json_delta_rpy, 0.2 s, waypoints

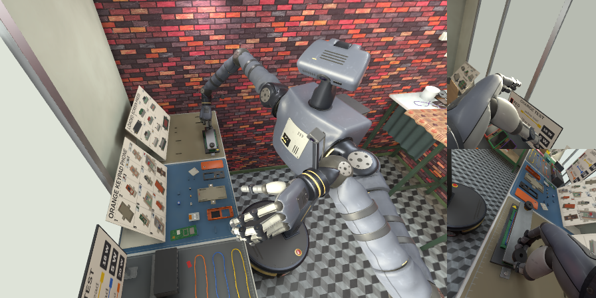R 256 -580 909, 0 0 -100, 40 91 0, 22, tips 11 27 124, 24 62 125, 7 66 125, -10 42 57, -21 41 52. L 483 245 1409, 80 -46 -38, -58 -73 -35, 96, tips 15 12 123, 21 -106 124, 4 -106 125, -13 -107 122, -28 -104 102. Base. Camera 613 428 1805, -29 -63 -72, -91 40 1

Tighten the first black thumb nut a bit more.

{"right": {"position": {"x": 1.3, "y": -1.2, "z": 0.8}, "rotation": {"roll": 0.0, "pitch": 0.0, "yaw": -8.5}, "grip": 0.07, "thumb": {"thumb_x": 11.3, "thumb_y": 27.8, "thumb_z": -9.0}, "index": {"index_x": -2.5, "index_y": -12.0, "index_z": -4.0}, "middle": {"middle_x": -1.5, "middle_y": -15.3, "middle_z": -6.2}, "ring": {"ring_x": -0.1, "ring_y": 0.2, "ring_z": -0.4}, "little": {"little_x": 0.0, "little_y": 1.0, "little_z": -0.8}}, "left": {"position": {"x": 0.5, "y": -0.5, "z": 0.0}}}
